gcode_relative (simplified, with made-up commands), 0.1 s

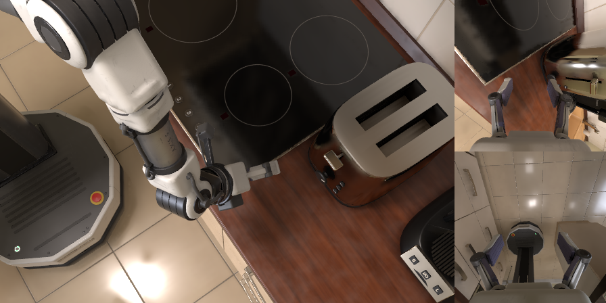R 661 -97 98, 0 0 -100, 0 -100 0, 96. L 560 504 99, 2 67 -74, 40 67 62, 66. Camera 737 317 993, -26 17 -95, 57 82 0

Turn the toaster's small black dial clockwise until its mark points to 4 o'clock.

T1 G91 G1 X-0.4 Y0.0 Z0.1
T2 G91 G1 X7.2 Y3.7 Z-4.9 A3.3 B0.7 C-1.8 S61.8
